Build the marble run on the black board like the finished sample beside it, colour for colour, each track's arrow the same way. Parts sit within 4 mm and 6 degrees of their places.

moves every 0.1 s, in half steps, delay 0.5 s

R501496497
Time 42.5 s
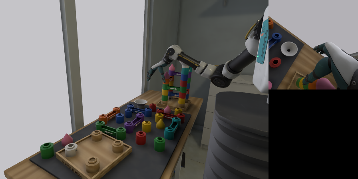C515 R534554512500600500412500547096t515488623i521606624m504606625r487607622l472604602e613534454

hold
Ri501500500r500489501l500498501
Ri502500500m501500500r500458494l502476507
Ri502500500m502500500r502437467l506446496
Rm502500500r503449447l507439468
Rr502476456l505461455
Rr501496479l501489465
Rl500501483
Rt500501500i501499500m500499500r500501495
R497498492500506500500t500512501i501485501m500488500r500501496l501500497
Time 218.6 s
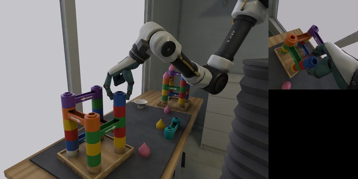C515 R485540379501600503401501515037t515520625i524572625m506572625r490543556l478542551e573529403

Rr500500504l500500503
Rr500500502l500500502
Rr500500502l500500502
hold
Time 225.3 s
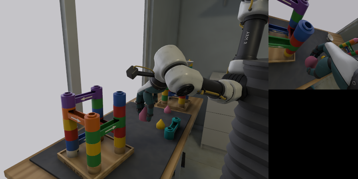C515 R507555379500600500459500591037t515521624i524573625m506573625r491541557l478541552e589532384

R430442463500456500500t501518496r500501500
R416468457500462500500
R409494452500470500500
R409518450500480500500
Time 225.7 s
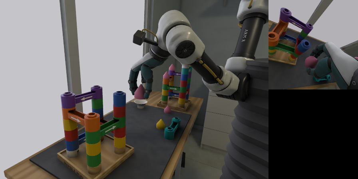C515 R502534376500600500434501575037t515520624i524572625m506573625r490542556l478542551e582529380

R419534453500488500500m500491497
R434536462i499491498
R455532472
R476518482t501519496
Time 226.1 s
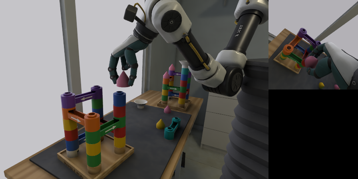C515 R486525368501600500416500554037t515521624i524572625m506573625r490543556l478542551e569524377

R493508493
R501500497499500503500
hold
hold
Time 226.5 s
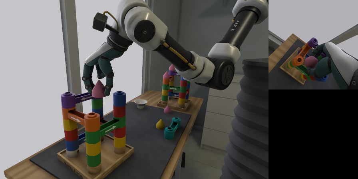C515 R471531360502600501412501547037t515520624i524572625m506573625r490543556l478542551e560518375

R499510491
R495522484
R494532480
R496532483
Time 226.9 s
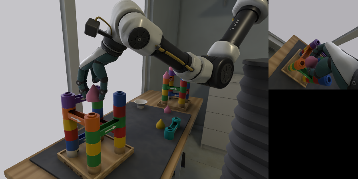C515 R468533359501600500412500547037t515520624i524572625m506573625r490543556l478542551e559516374

R501528490
R502522496
R503514501
R503510501
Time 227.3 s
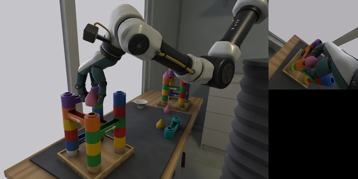C515 R467536357500600500412500547037t515520624i524572625m506573625r490543556l478542551e559516373

R503508501
R503506501
hold
hold
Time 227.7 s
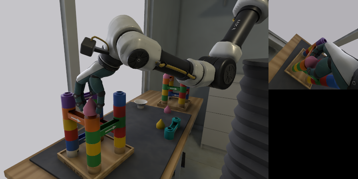C515 R467542355500600500412500547037t515520624i524572625m506573625r490543556l478542551e560517373

hold
hold
R503498498502500499500
R504496499
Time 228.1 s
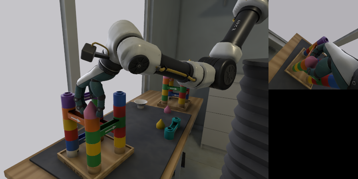C515 R467544355500600500412500547037t515520624i524572625m506573625r490543556l478542551e560517373

hold
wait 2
Rt501510498i499496499m500496499
Rt501500500i500499500m500499500
Rt500498500i500502500m500502500
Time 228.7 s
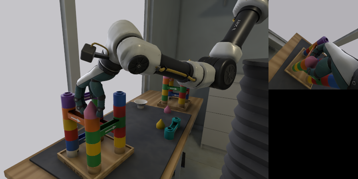C515 R467544355501600501412500547037t515520624i524572625m506573625r490543556l478542551e560517373

Rt500496500i500504500m500504500
Rt500492500i500510500m500510500r500499502l500499501
Rt500492500m500508500r500499504l501497503
Rt500495500i500505500l500499504
Rr500499507l500499503
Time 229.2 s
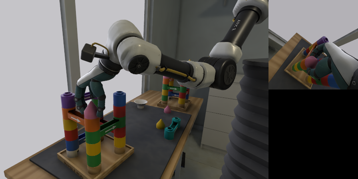C515 R467544355501600501412500547039t515519624i524573625m506573625r490543556l478542551e560517373

Rr500499505l500501504
Rr500499505l501499504
Rr500500502l501499504
hold
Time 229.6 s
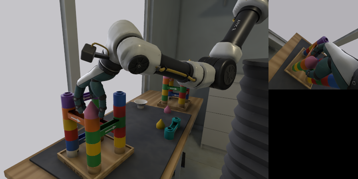C515 R467544355501600501412500547056t515511624i524582625m506582625r490542559l478540553e560517373

hold
hold
R502488499
R502470499
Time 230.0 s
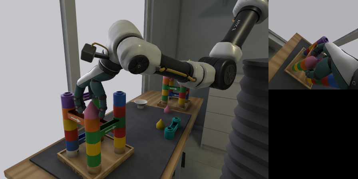C515 R467544355501600501412500547057t515511624i524582625m506583625r490540565l478539558e560517373

R503448501
R505430504
R514430522
R530444552
R548468581
R561484592
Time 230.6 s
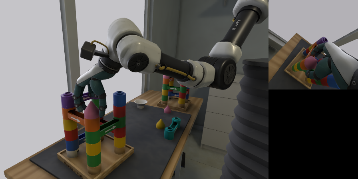C515 R467542355501600501412500547057t515511624i524582625m506583625r490541566l479539559e560517373

R569500593500500500500
R572512591
R576522586
R579528580
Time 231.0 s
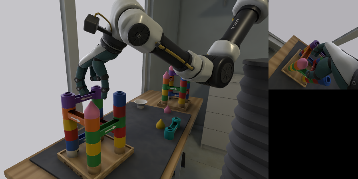C515 R469530360501600501412500547057t515511624i524582625m506583625r490541566l479539559e558516374

R580538574
R581544569
R584550565500502500500
R584554557
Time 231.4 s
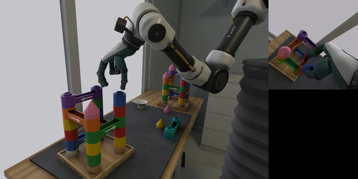C515 R482530379500600500412500547057t515511624i524582625m506583625r490541566l479539559e566525392

R583560553
R582564549
R582568544
R582570541
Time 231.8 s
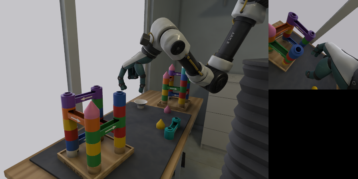C515 R497538394500600501412500547057t515511624i524582625m506583625r490541566l479539559e580530415

R583574539
R581576535
R576574531
R573572526
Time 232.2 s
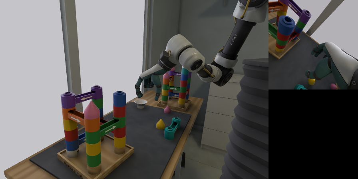C515 R514550405500600500412500548057t515511624i524582625m506583625r490541566l479539559e599527436

R561562520
R544546512
R523524506
hold
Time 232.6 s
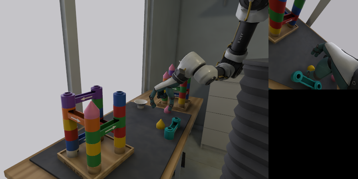C515 R530564414500600500412500548057t515511624i524582625m506583625r490541566l479539559e619519446

R502500499
hold
hold
hold
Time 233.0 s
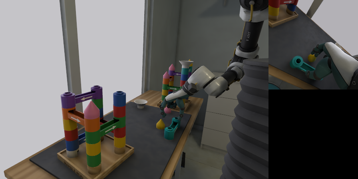C515 R542577419500600500412500548057t515511624i524582625m506583625r490541566l479539559e633514446

R498498497
R497498495
R494498494
R497498495
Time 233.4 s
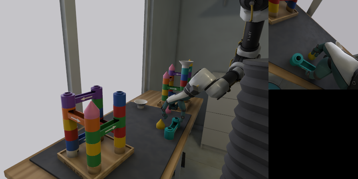C515 R544578419500600500412500548057t515511624i524582625m506583625r490541566l479539559e634514446

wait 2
R501526497t500505500i500495500m500495500
R501552497
R501560497t500505500
R499548498t500504500i499498500
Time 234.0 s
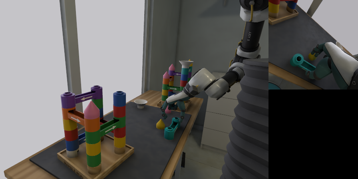C515 R543579419500600500412500548057t515511624i524582625m506583625r490541566l479539559e634514446

R499534498498500501500t500510499i499495500m500496499r500500498l500501498
R502524499t500502500i500499500m500498500r500499500l500501500
R501514497t500498500m501500500r500500501l500500501
R501508497
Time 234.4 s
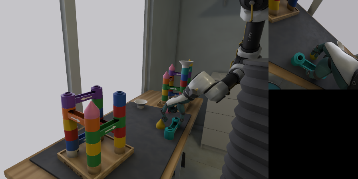C515 R543584419500600500412500548050t515514624i524579625m506579625r490541566l479539559e634516443

R499504498
hold
R498498497
hold
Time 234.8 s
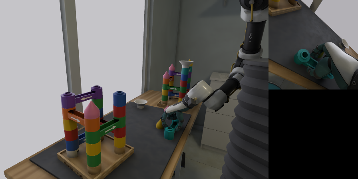C515 R543592419500600500412500548039t515521624i523575625m506576625r490540565l478540558e634518441

hold
Rt500512500i500489500m500489500
hold
Rt500501500i500499500m500498500
